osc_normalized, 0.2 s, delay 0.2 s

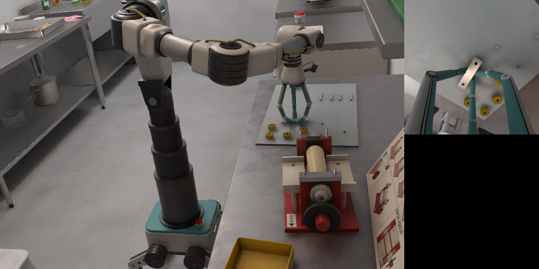R 507 -62 22, 0 0 -100, 8 -100 0, 21, tips 0 -22 200, 10 9 198, -12 10 198. Base. Camera 590 -1459 727, -26 85 -46, 97 22 -13

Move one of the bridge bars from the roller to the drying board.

[0.000, 0.000, 0.000, 0.000, 0.000, 0.000, 0.69, 0.000, -0.012, -0.001, 0.014, 0.008, -0.001, -0.017, 0.005, 0.001, 0.000, 0.000, 0.000]
